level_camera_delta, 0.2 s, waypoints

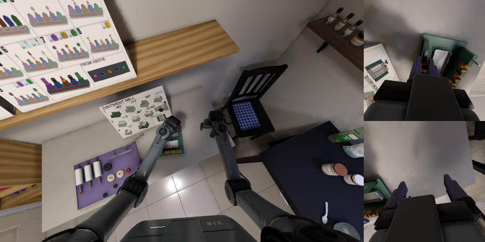R 189 822 265, 0 100 0, 100 0 6, 94. L -48 837 232, 0 100 0, 11 0 -99, 18. Base. Camera 940, 0 93 36, 100 0 0

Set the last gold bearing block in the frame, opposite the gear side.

R500500500 L500509500500500500482 B500500500
